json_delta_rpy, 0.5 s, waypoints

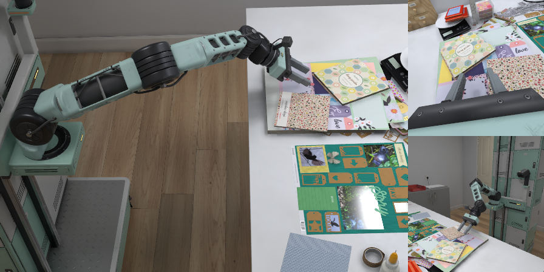R 974 117 73, 82 -1 -58, -1 -100 0, 49. Camera 784 -1249 1220, -7 70 -71, 100 4 -6

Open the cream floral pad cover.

{"arm": {"position": {"x": 16.7, "y": -6.9, "z": -29.5}, "rotation": {"roll": -0.1, "pitch": -0.1, "yaw": -0.1}, "grip": 0.00}}
